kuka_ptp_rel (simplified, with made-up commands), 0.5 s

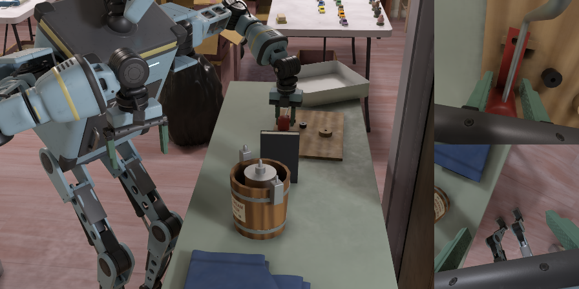R joints 133 50 -82 116 -74 102 -94, 440 -220 307, 0 0 -100, -31 -95 0, 110. L joints 115 105 -112 116 -101 66 -50, 288 547 39, 0 0 -100, 89 46 0, 40. Torso joints 364. Base. Camera 1277 -840 902, -60 63 -49, 73 68 -3

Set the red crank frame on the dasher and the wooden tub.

L: GRIP(2.1)
